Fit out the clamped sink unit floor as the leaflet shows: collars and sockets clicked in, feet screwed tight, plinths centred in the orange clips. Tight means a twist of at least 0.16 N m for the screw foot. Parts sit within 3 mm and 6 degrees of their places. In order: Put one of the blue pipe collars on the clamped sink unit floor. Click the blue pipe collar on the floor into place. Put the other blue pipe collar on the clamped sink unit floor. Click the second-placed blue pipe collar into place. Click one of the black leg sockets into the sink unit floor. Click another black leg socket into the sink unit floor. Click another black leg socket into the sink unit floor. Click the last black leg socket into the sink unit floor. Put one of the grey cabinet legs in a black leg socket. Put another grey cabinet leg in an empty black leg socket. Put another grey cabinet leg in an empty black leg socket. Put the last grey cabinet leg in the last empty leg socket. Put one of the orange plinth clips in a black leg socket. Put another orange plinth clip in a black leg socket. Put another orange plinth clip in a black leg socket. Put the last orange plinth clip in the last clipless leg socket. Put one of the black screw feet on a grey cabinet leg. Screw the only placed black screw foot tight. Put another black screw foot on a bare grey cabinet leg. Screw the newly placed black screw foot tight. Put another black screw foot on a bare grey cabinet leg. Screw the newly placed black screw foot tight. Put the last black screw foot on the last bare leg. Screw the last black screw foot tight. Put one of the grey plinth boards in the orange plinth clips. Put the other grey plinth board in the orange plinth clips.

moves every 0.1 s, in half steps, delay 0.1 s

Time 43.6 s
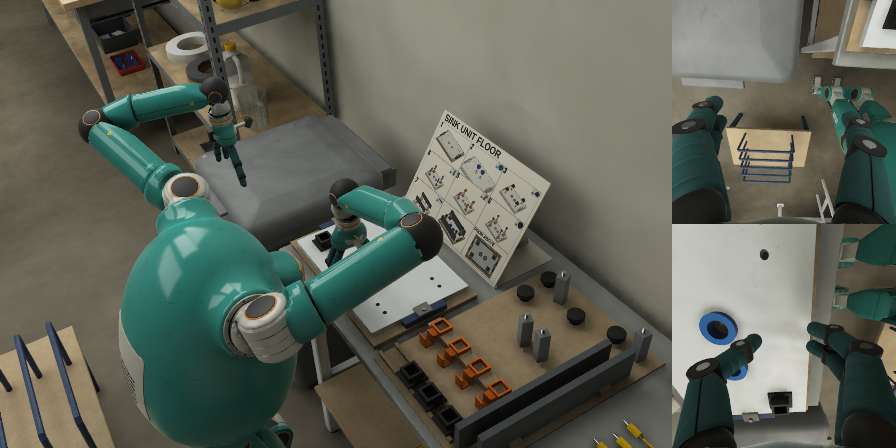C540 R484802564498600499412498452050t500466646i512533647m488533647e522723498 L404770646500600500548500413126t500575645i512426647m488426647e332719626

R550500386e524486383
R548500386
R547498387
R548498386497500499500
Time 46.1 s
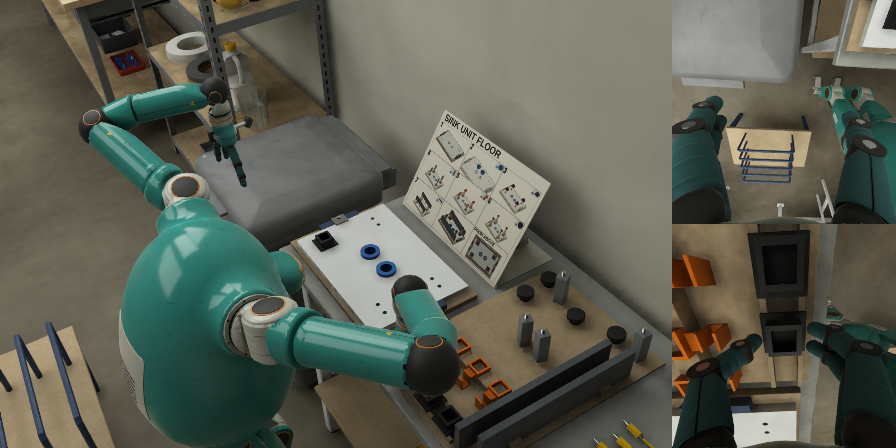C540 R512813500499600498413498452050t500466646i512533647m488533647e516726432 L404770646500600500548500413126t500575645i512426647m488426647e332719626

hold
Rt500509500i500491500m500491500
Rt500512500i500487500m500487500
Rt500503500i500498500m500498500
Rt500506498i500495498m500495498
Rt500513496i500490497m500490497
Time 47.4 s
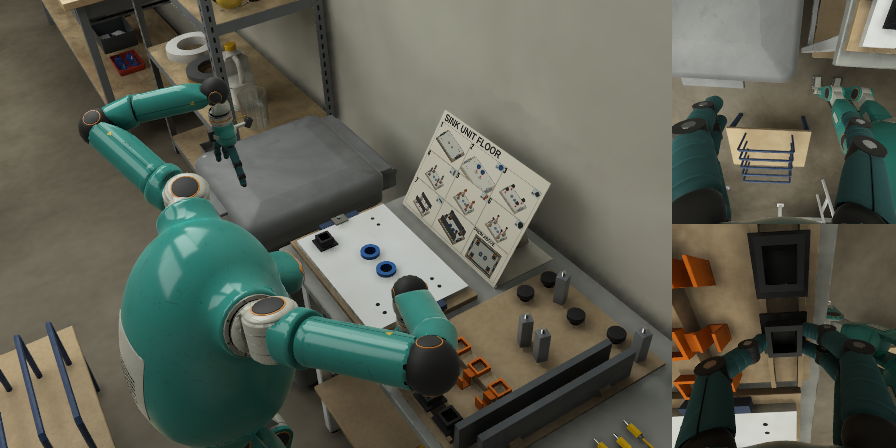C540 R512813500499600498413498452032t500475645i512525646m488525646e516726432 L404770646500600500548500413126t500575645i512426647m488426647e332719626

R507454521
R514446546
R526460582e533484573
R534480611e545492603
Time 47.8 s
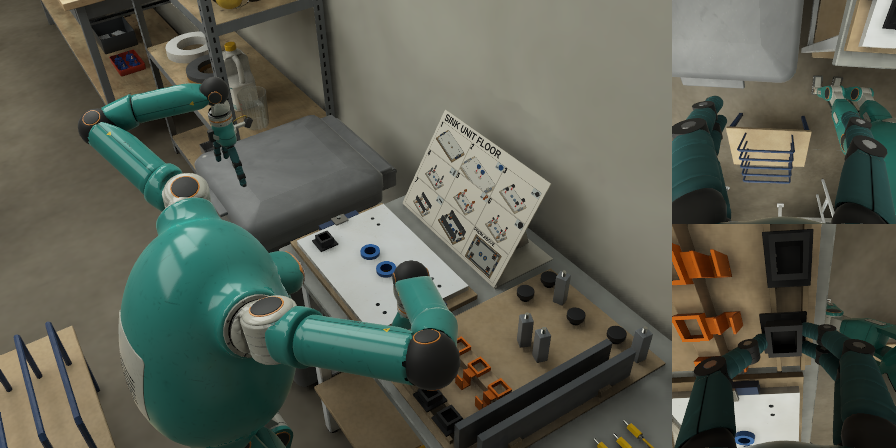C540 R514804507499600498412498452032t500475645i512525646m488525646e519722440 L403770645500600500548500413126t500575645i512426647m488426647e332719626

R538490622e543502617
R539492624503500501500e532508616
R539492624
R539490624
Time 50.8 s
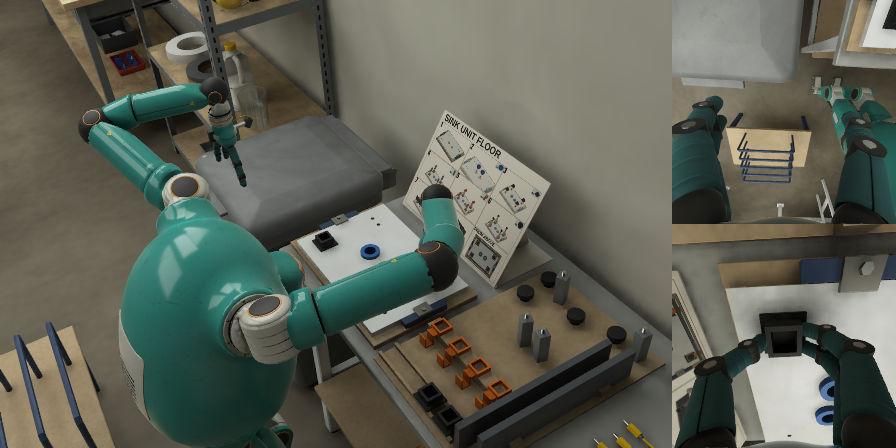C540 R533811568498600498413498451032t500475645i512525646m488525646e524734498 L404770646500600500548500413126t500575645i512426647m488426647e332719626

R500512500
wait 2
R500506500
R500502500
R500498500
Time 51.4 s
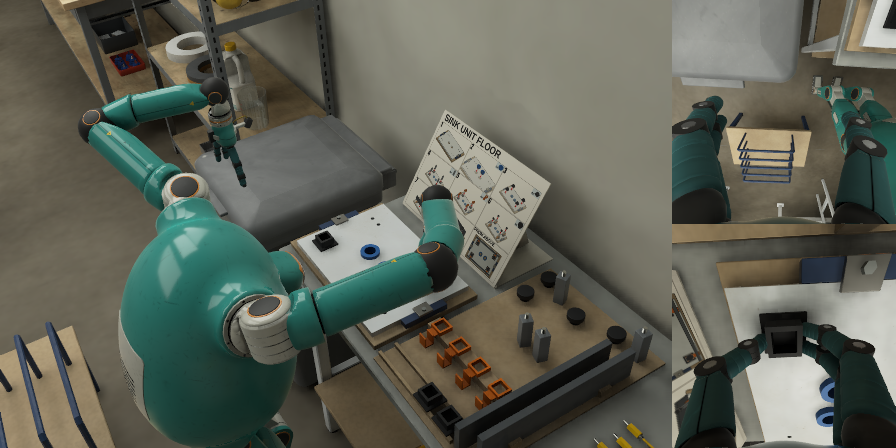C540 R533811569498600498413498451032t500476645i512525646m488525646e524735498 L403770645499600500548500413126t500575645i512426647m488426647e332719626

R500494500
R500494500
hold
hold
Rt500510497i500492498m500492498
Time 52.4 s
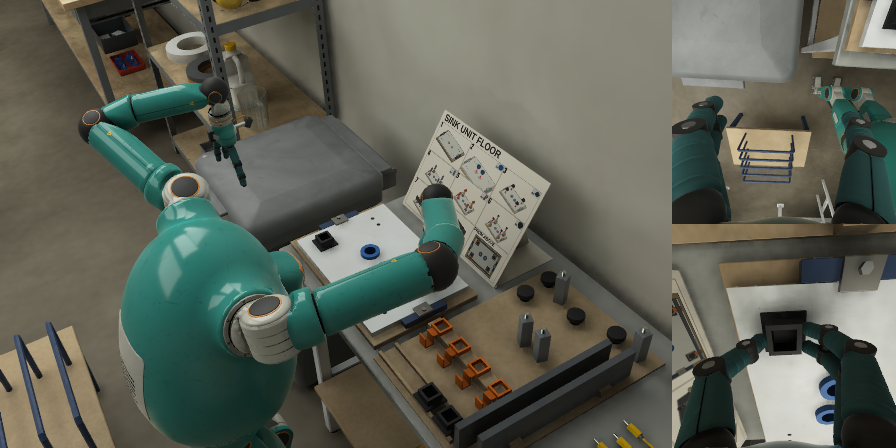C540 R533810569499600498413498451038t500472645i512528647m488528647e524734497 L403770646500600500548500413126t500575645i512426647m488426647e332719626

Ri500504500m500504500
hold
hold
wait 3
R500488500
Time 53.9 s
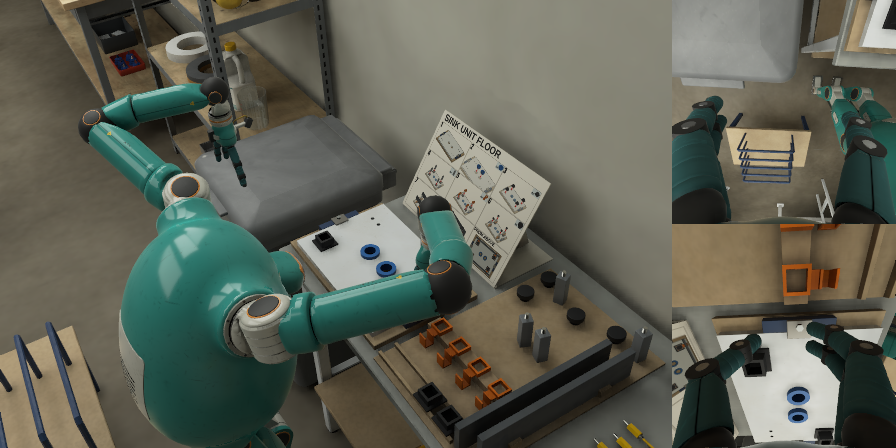C540 R529800542499600499413499451049t500466645i512533647m488533647e527724474 L404770645500600500548500413126t500575645i512426647m488426647e332719626

R480502374498502501500
R482504374
R482504374498500501500
R480502376e442486388
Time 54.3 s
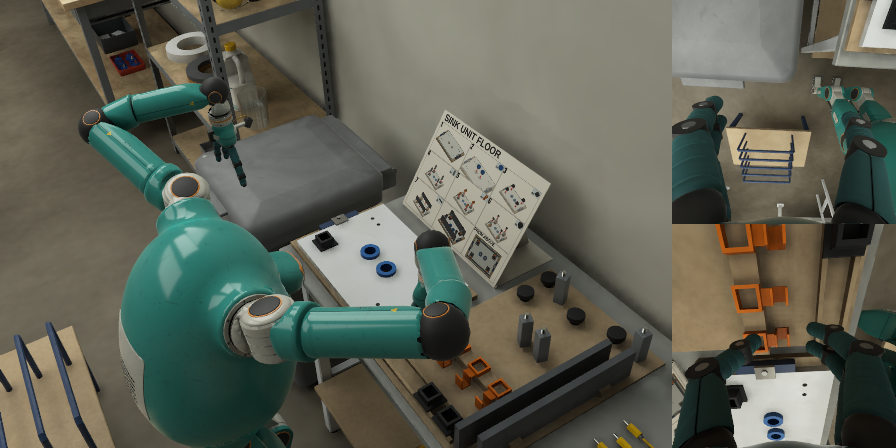C540 R525801514499600499412499452050t500466645i512533647m488533647e522723447 L404770646500600500548500413126t500575645i512426647m488426647e332719626

R481502378
R483502392
R487508412
R493512445
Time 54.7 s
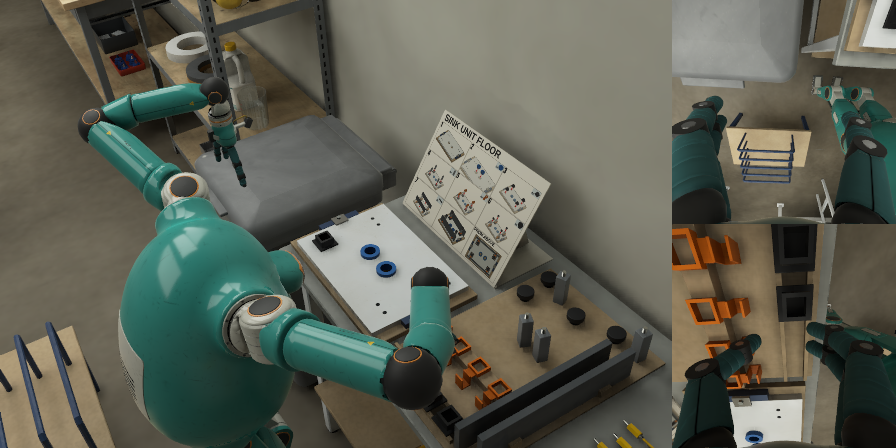C540 R521801490499600498412499452050t500466645i512533647m488533647e508721423 L403770645500600500548500413126t500575645i512426647m488426647e332719626

R497518476
R498514492
hold
hold
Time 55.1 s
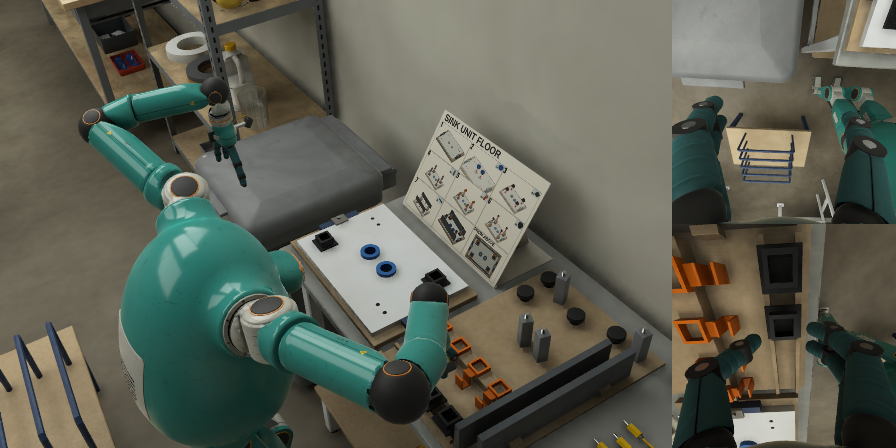C540 R520804484499600498412498452050t500466645i512533647m488533647e503721417 L404770646500600500548500413126t500575645i512426647m488426647e332719626

hold
hold
R503508501
R500520500
R499532498
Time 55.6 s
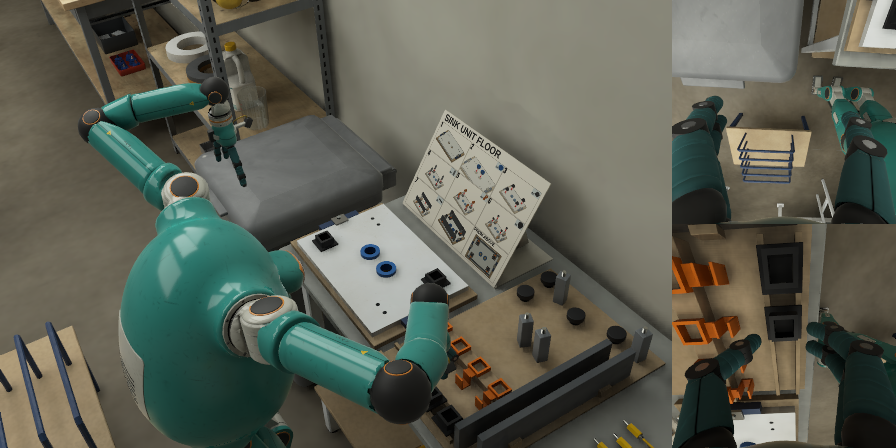C540 R520805484499600498412498452050t500466645i512533647m488533647e503721417 L404770646500600500548500413126t500575645i512426647m488426647e332719626

R500540500
R500534500
R500524500
R500512500
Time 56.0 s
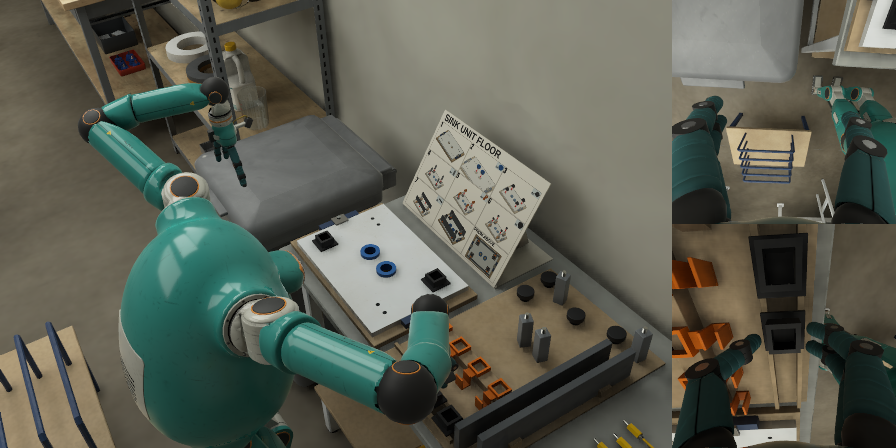C540 R520812484499600498412498452050t500466645i512533647m488533647e505724419 L404770646500600500548500413126t500575645i512426647m488426647e332719626

hold
hold
Rt500504500i500496500m500496500
Rt500512500i500488500m500488500
Ri500488500m500488500
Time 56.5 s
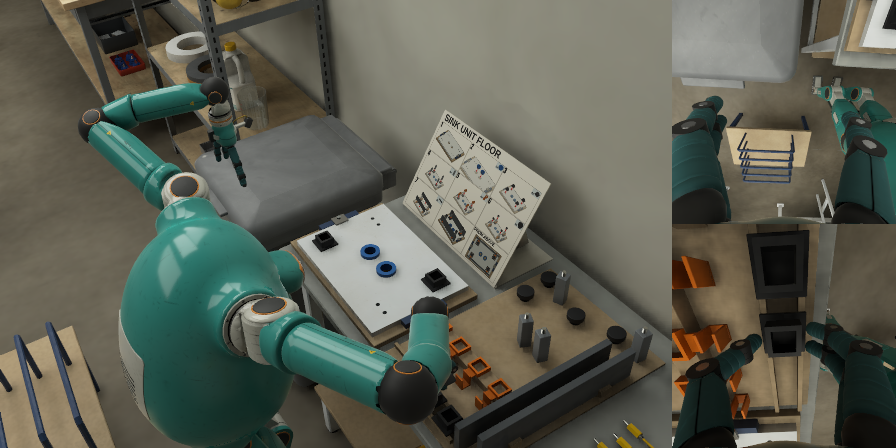C540 R520813484499600498412498452046t500468645i512531647m488531647e506724419 L404770646500600500548500413126t500575645i512426647m488426647e332719626

Rt500503499i500498499m500497499
Rt500508497i500494498m500494498
Rt500516494i500489496m500489496
Rt500519494i500486496m500486496
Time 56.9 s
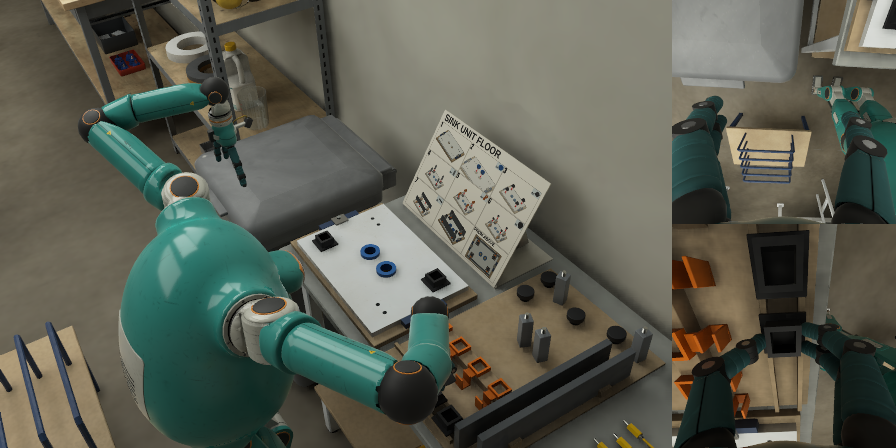C540 R520813484499600498412498452034t500474645i512525646m488525646e506724419 L404770646500600500548500413126t500575645i512426647m488426647e332719626

hold
Rt500518494i500485496m500485496
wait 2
R500488500
R499476503
R492468521
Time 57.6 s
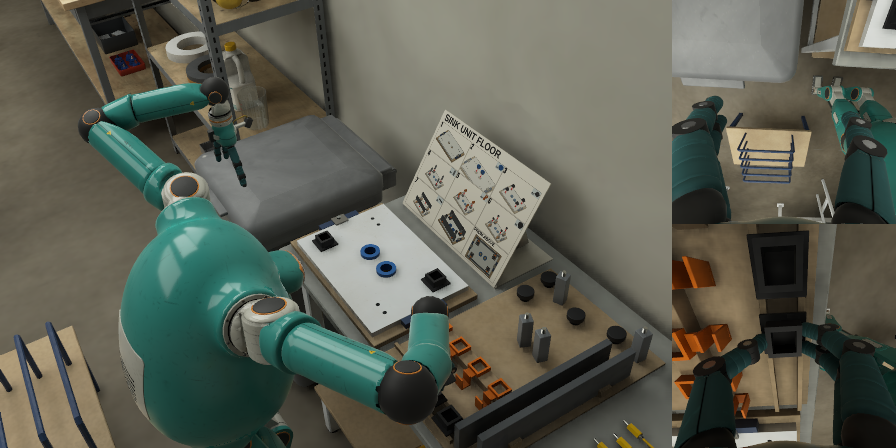C540 R520813484499600498412498452032t500475645i512525646m488525646e505724419 L404770646500600500548500413126t500575645i512426647m488426647e332719626

R483464547
R474472579e548494559
R467486602e564494591
R462492612
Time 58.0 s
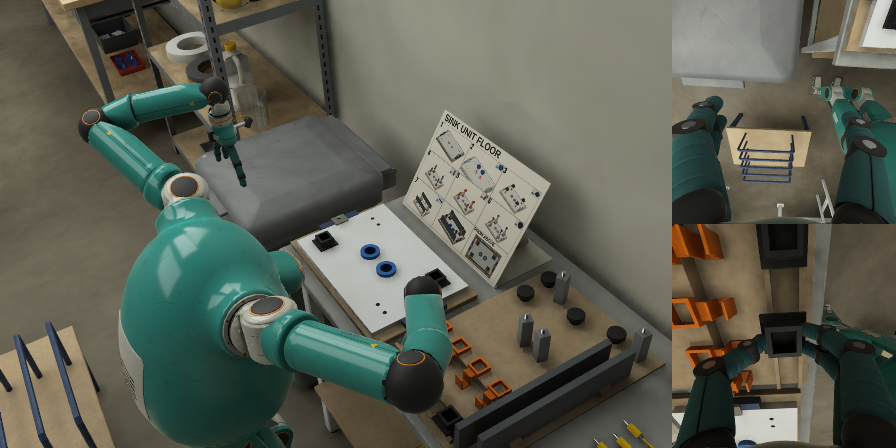C540 R517806494499600498412498452032t500475645i512525646m488525646e510722425 L403770645500600500549500413126t500575645i512426647m488426647e332719626

R461488617503500501500
R460494615
R460492615e536500623
R460492615e524496624
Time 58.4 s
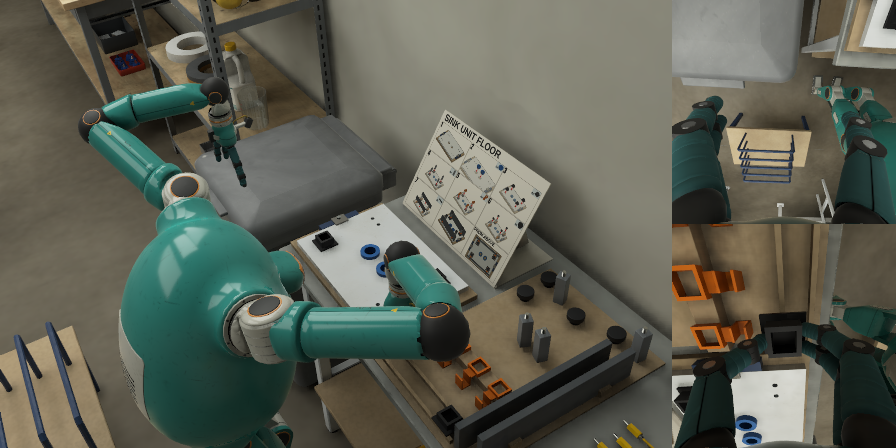C540 R508804519498600498412498452032t500475645i512525646m488525646e523723450 L404770646499600500548500413126t500575645i512426647m488426647e332719626

R463492610e514500619
R467494596e505502603
R472496578
R484504549
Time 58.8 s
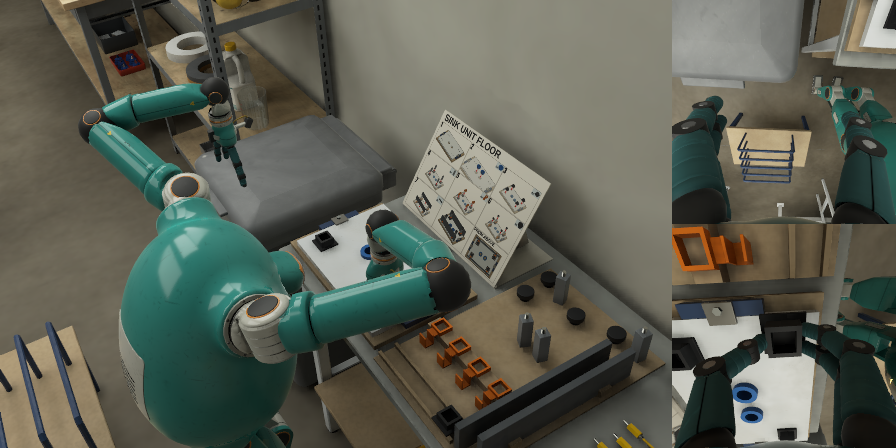C540 R500802544498600498412498452032t500475645i512525646m488525646e526723480 L404770646499600500548500413126t500575645i512426647m488426647e332719626

R493516523
R498516507
R501510502502500499500
hold
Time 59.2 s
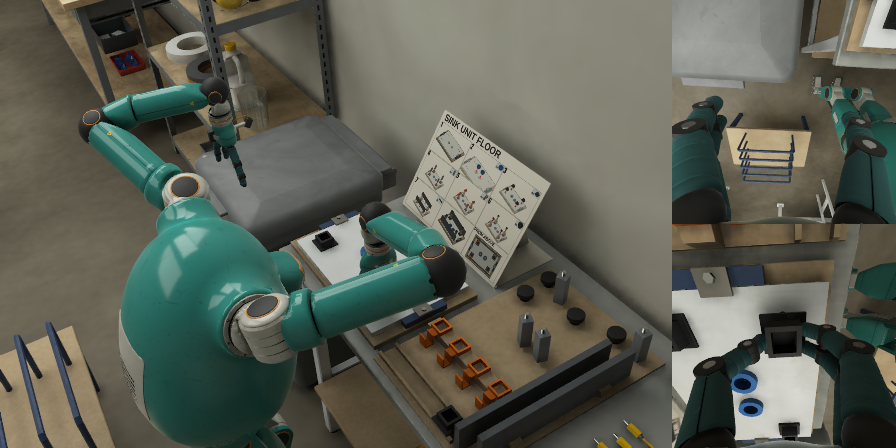C540 R498805549498600499412498452032t500475645i512525646m488525646e526725484 L404770646500600500548500413126t500575645i512426647m488426647e332719626

R500502500
hold
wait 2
R500506500498500501500
R500510500
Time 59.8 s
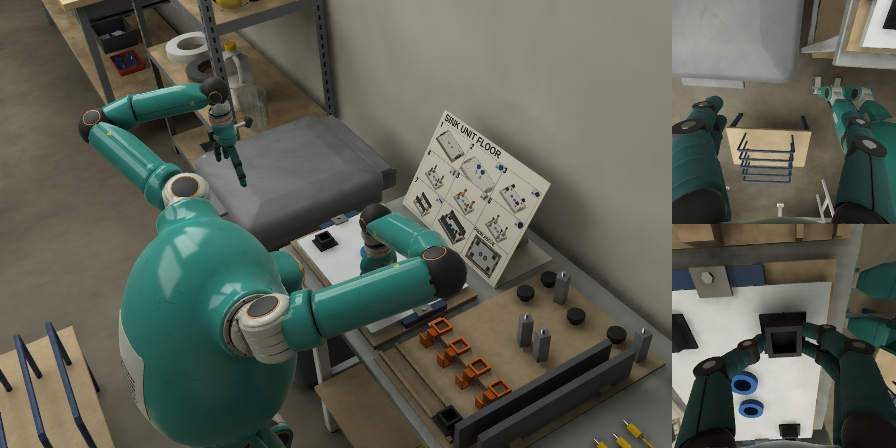C540 R498805549499600499412498452032t500475645i512525646m488525646e526725484 L404770646500600500548500413126t500575645i512426647m488426647e332719626

R500512500499500503500
R500510500
R500512500
R500512500
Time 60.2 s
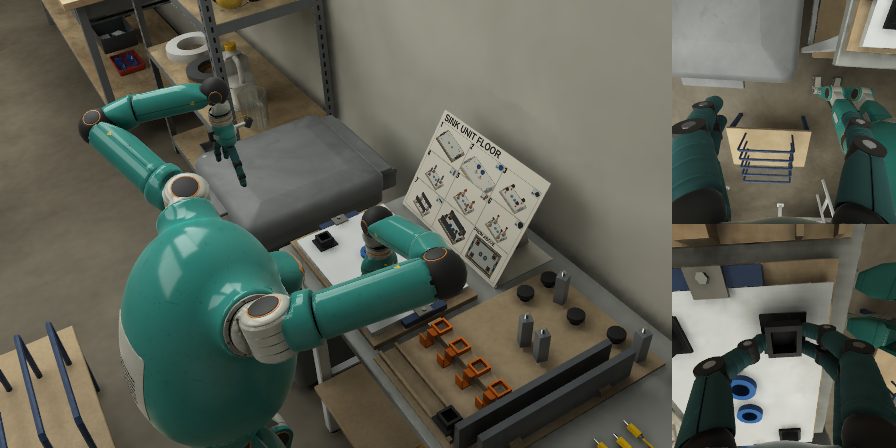C540 R498808549497600498412497452032t500475645i512525646m488525646e526727485 L404770646500600500548500413126t500575645i512426647m488426647e332719626

hold
R500502500
hold
hold
R500506500
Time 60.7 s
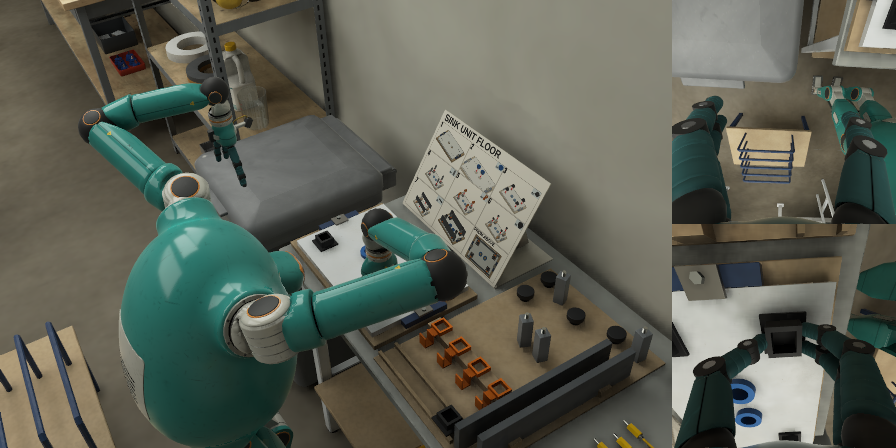C540 R498809549497600498412497452032t500475645i512525646m488525646e526728485 L404770646500600500548500413126t500575645i512426647m488426647e332719626

R500512500
R500514500
R500514500
hold
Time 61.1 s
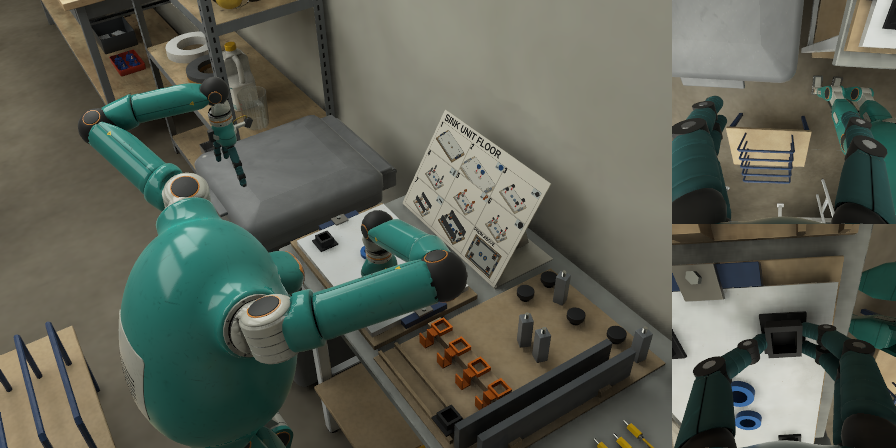C540 R498811549498600498412497452032t500475645i512525646m488525646e526729485 L403770645500600500548500413126t500575645i512426647m488426647e332719626

R500512500
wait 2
R500506500
R500502500
R500498500
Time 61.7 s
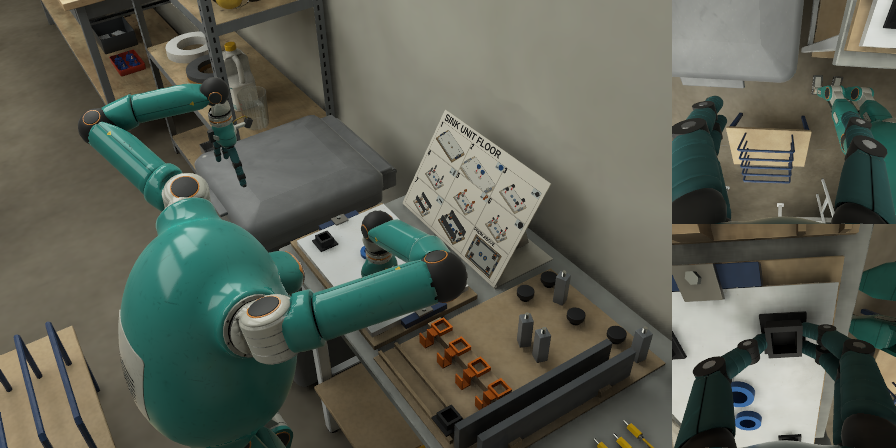C540 R498811549497600498412497452032t500475644i512525646m488525646e527729485 L403770645499600500548500413126t500575645i512426647m488426647e332719626

R500494500
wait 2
Rt500513496i500488497m500488497
Rt500505499i500496499m500496499
Rt500499500i500501500m500501500
Rt500498500i500502500m500502500
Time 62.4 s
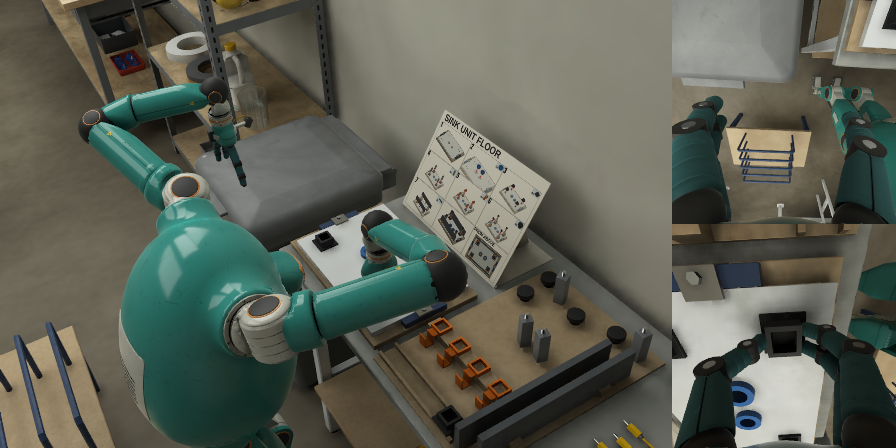C540 R498810549498600498412497452033t500474645i512525647m488525647e526728485 L404770646500600500548500413126t500575645i512426647m488426647e332719626

Rt500497500i500503500m500503500
Rt500496500i500504500m500504500
Rt500496500i500505500m500505500
Rt500496500
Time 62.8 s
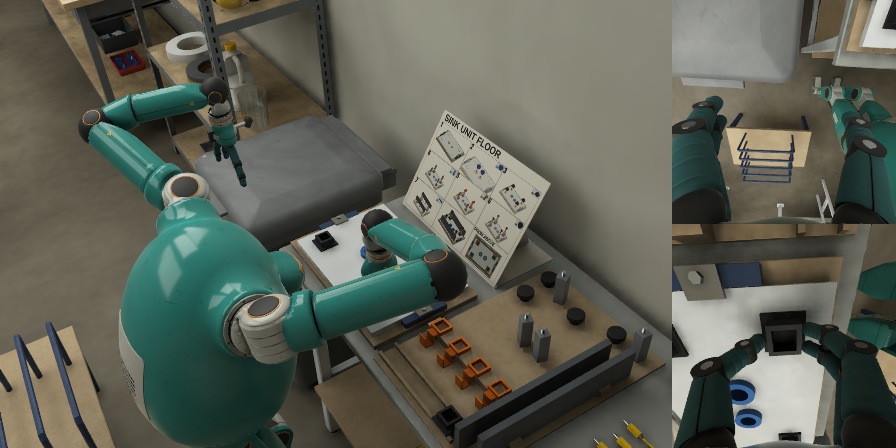C540 R498810549498600498412497452041t500470645i512529647m488529647e526728485 L404770646500600500548500413126t500575645i512426647m488426647e332719626

hold
hold
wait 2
R500488500
R501474496
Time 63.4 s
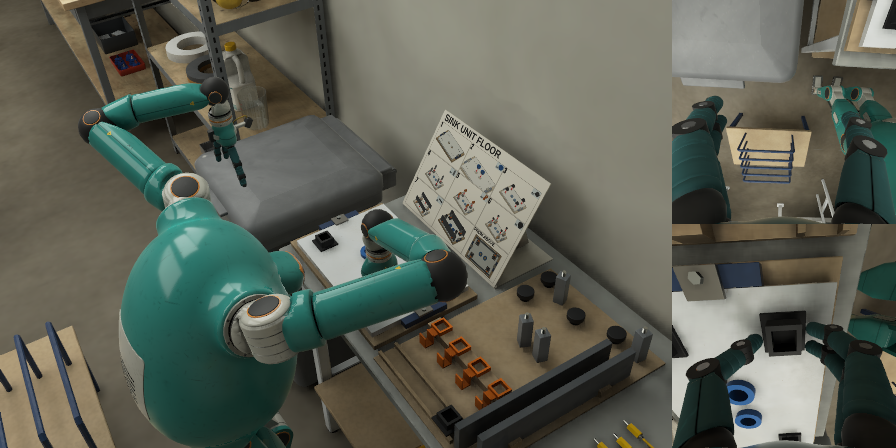C540 R498810549497600498412497452047t500467645i512532647m488532647e526728485 L404770646500600500548500413126t500575645i512426647m488426647e332719626

R509466476
R518466450t500498501i500501500m500501500
R531476417
R540490393t500499500e491482383
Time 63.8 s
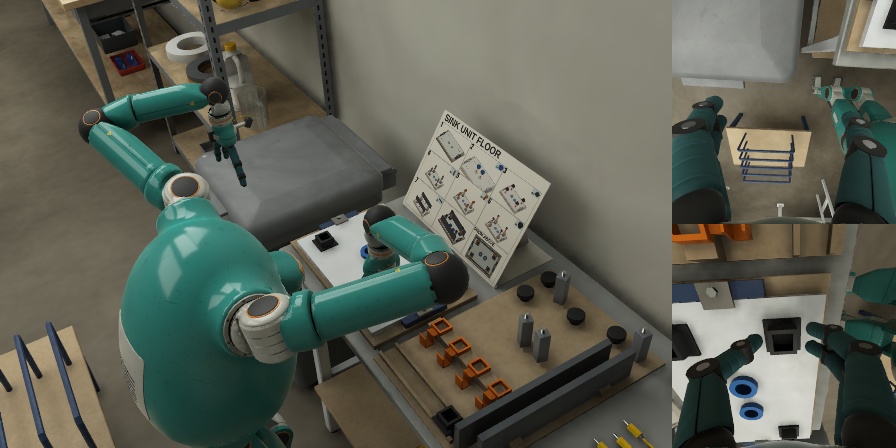C540 R500803544498600498412497452048t500467645i512532647m488532647e526724478 L403770646500600500548500413126t500575645i512426647m488426647e332719626

R545498381499500498500
R545498381
R543500382
R543498382
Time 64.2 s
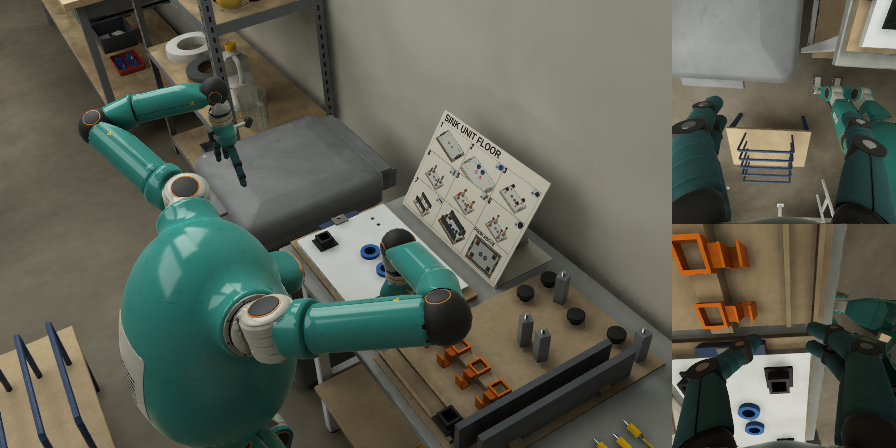C540 R509802520499600499412498452050t500466645i512533647m488533647e523722450 L404770645500600500548500413126t500575645i512426647m488426647e332719626

R545498381
R545498381
R545498383
R544498386
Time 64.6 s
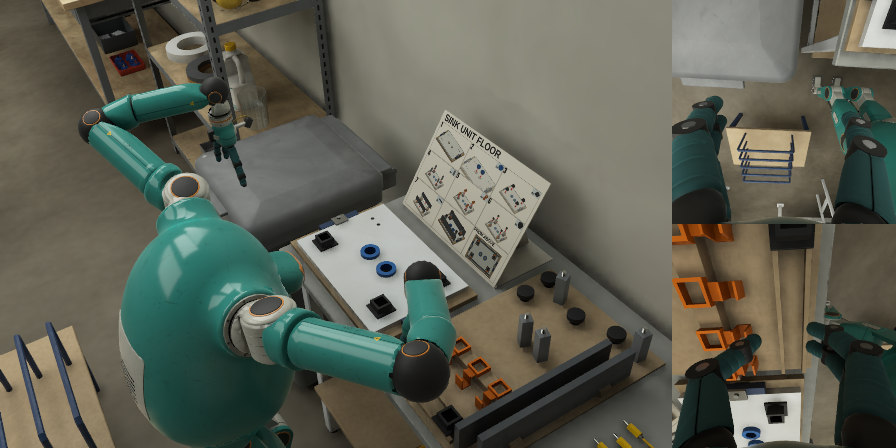C540 R519801494498600498412498452050t500466645i512533647m488533647e509722424 L404770645500600500548500413126t500575645i512426647m488426647e332719626

R537500398
R531502417
R521512447
R511518476499500498500
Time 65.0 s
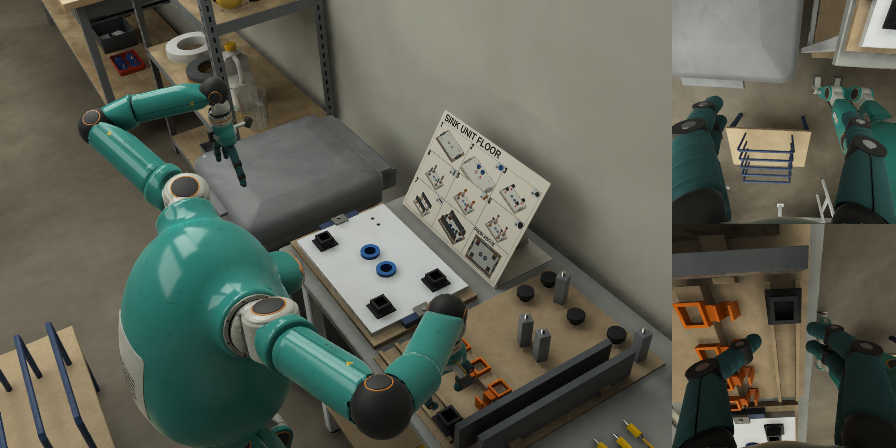C540 R527801472498600498412497452050t500466645i512533647m488533647e495721410 L403770645500600500548500413126t500575645i512426647m488426647e332719626

R505514494
R500504500
hold
hold
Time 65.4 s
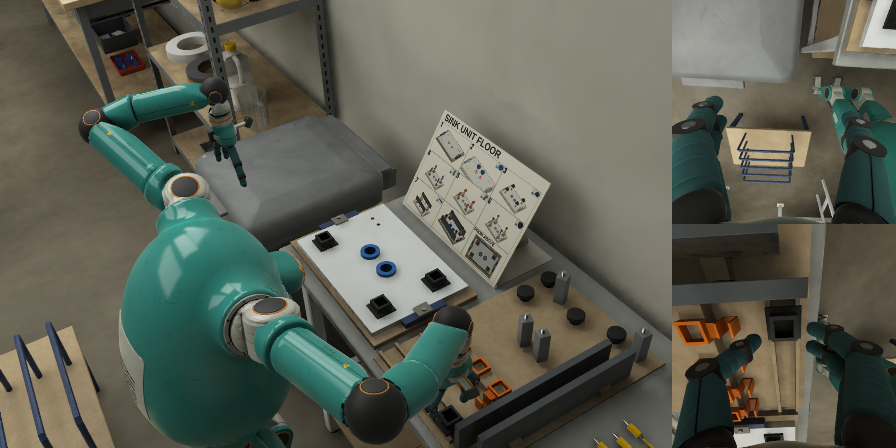C540 R529804469499600498412498452050t500466645i512533647m488533647e493721409 L404770646500600500548500413126t500575645i512426647m488426647e332719626

R500500500
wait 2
R500510500
R501520502
R501532502
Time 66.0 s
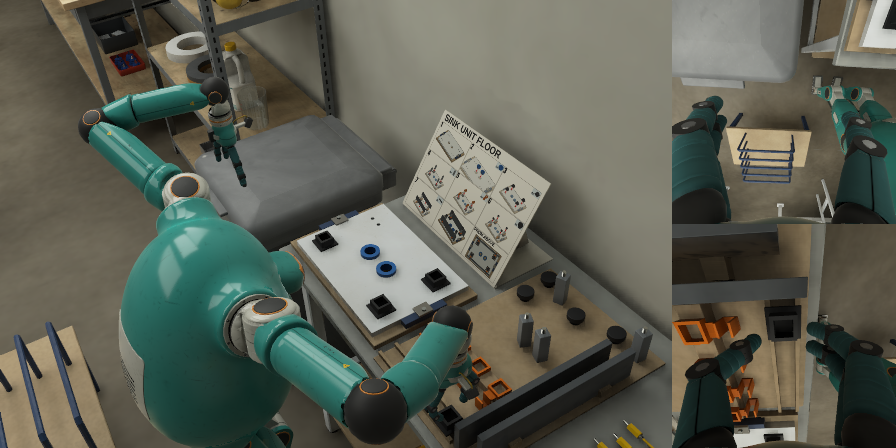C540 R529805469499600498412498452050t500466645i512533647m488533647e493721409 L404770646500600500548500413126t500575645i512426647m488426647e332719626

R500538500
R500534500
R500524500
R500512500
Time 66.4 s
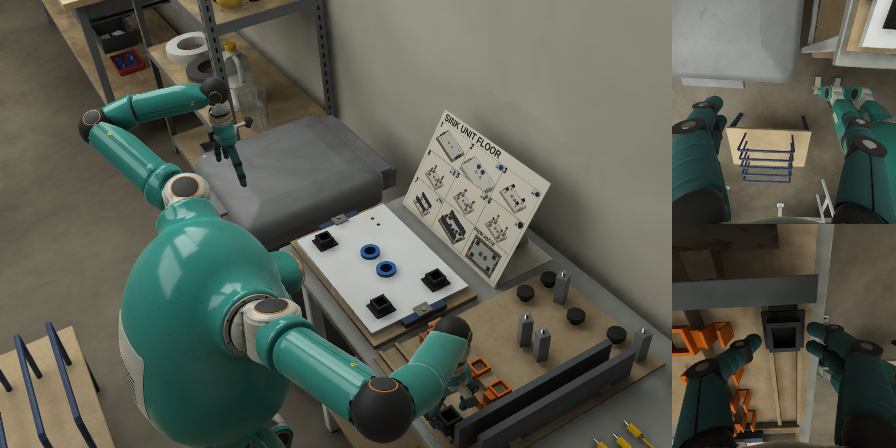C540 R529812469499600498412498452050t500466645i512533647m488533647e496723410 L404770646500600500548500413126t500575645i512426647m488426647e332719626

R500504500
hold
hold
Rt500508500i500491500m500491500
Rt500512500i500488500m500488500
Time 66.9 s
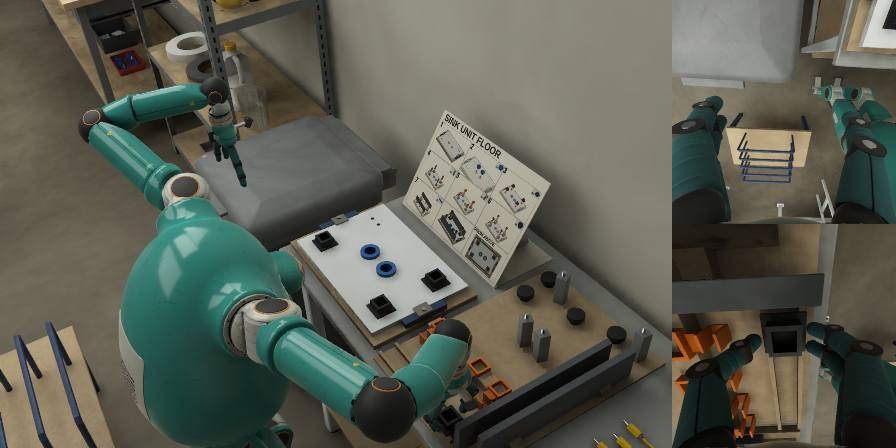C540 R529813469499600498412498452049t500466645i512533647m488533647e497723411 L404770646500600500548500413126t500575645i512426647m488426647e332719626

Rt500509500i500492500m500492500
Rt500505499i500496499m500496499
Rt500511496i500491497m500491497
Rt500518493i500486495m500486495
Rt500519493i500486495m500486495
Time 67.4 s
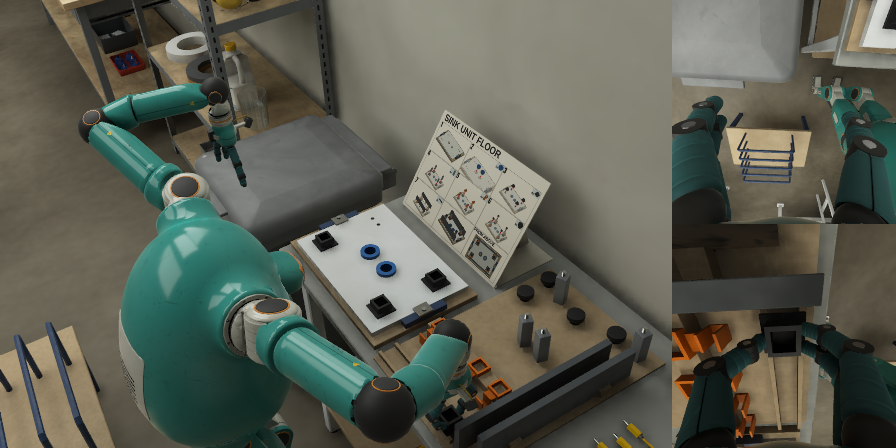C540 R529813469499600498412498452033t500474645i512525647m488525647e497723411 L404770646500600500548500413126t500575645i512426647m488426647e332719626

Rt500519493i500485495m500484495
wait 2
R500490500
R500476500
R500454500
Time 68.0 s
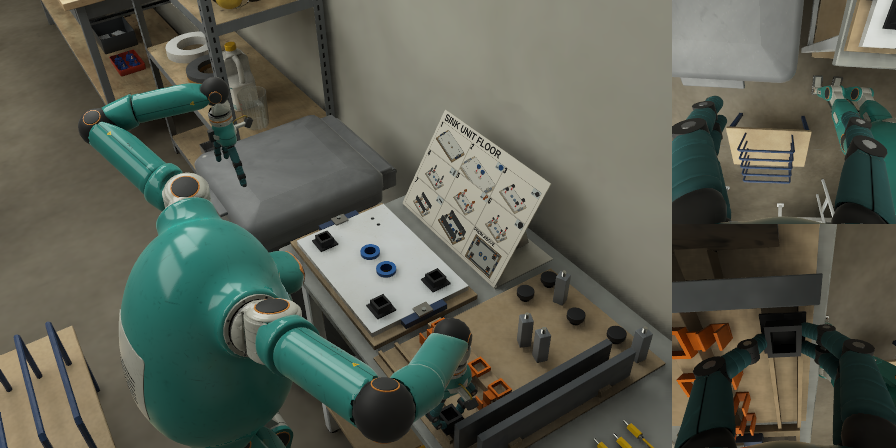C540 R529811469499600498412498452032t500475645i512524646m488524646e496723410 L404770646500600500548500413126t500575645i512426647m488426647e332719626

R500434500
R500426500
R500430500
R500448500
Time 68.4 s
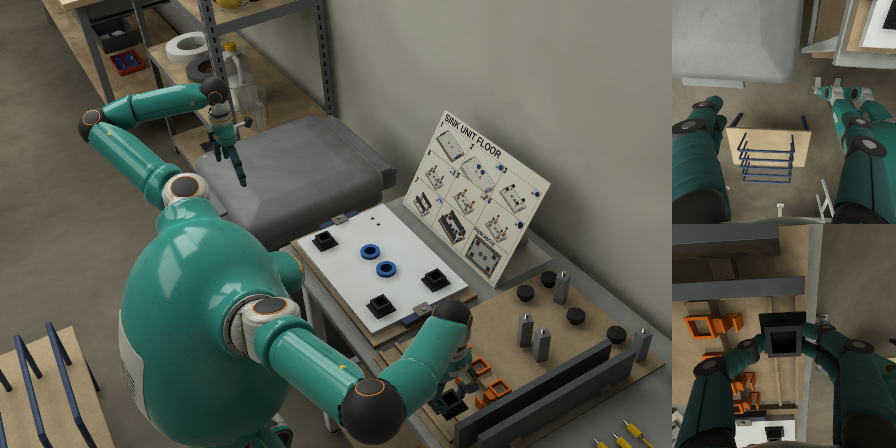C540 R529798469499600498412498452032t500475645i512524646m488524646e492721408 L403770646500600500548500413126t500575645i512426647m488426647e332719626

R500468500
R500484500
hold
hold
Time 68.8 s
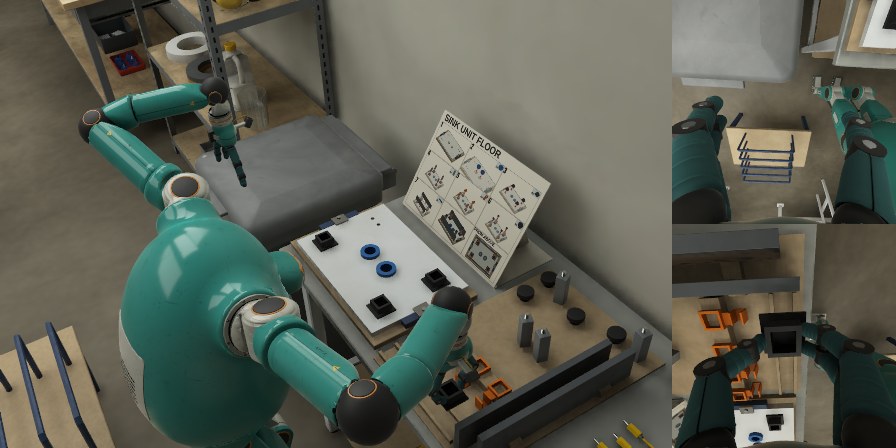C540 R529792469499600498412498452032t500475645i512524646m488524646e490720408 L404770646500600500548500413126t500575645i512426647m488426647e332719626

hold
B501499504
B503498514
B506496528
B509494543
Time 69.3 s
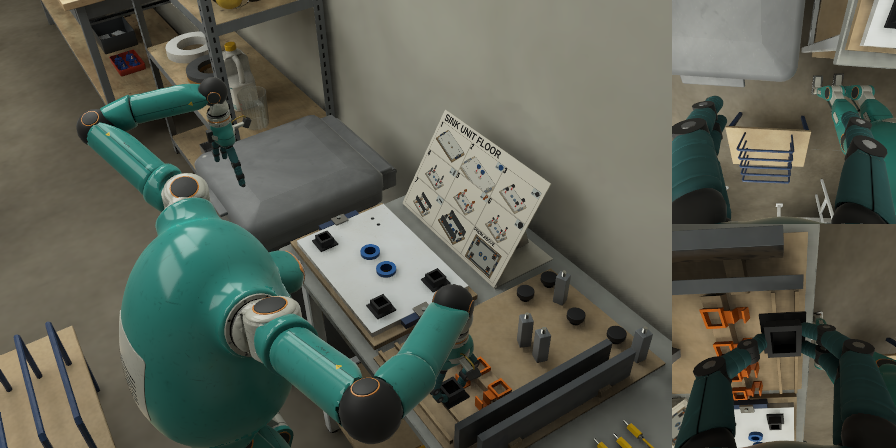C540 R530792471499600498413498450032t500475645i512524646m488524646e493720409 L402770645500600500550500413126t500575645i512426647m488426647e331719625

B512493555
B514492564
B515491570
B515491572
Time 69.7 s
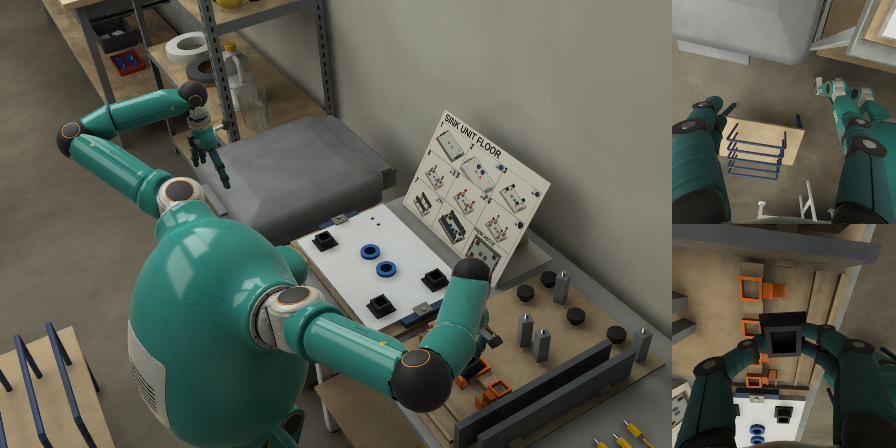C540 R542792490499600498422498437032t500475645i512524646m488524646e515720423 L388770642500600500563500422126t500575645i512426647m488426647e321719611

B515491570
B514492565
B512493557
B509494546
